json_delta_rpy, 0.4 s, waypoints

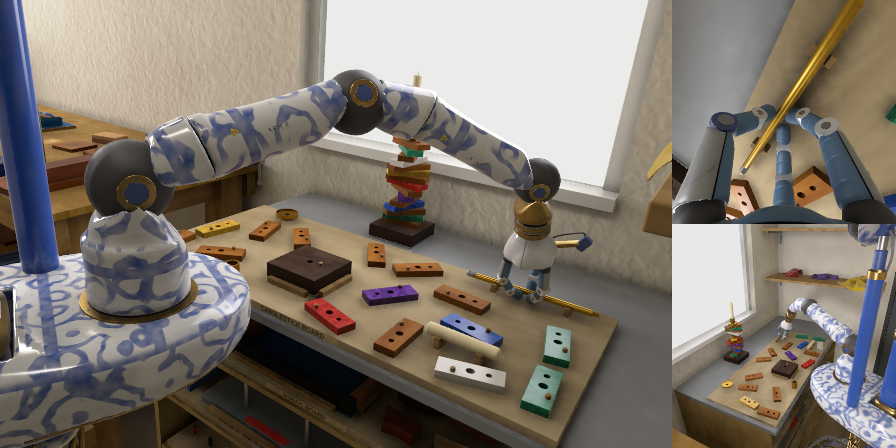R 735 -129 36, 30 12 -94, -87 -38 -33, 14, tips 0 -20 147, 8 5 148, -14 8 146. Base. Camera -49 -721 499, 48 80 -36, 87 -49 5

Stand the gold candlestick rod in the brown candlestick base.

{"arm": {"position": {"x": 0.1, "y": 0.2, "z": 0.0}, "grip": 0.00, "thumb": {"thumb_x": 0.0, "thumb_y": 18.6, "thumb_z": -9.2}, "index": {"index_x": -20.5, "index_y": -13.3, "index_z": -16.4}, "middle": {"middle_x": 20.1, "middle_y": -11.2, "middle_z": -12.5}}}
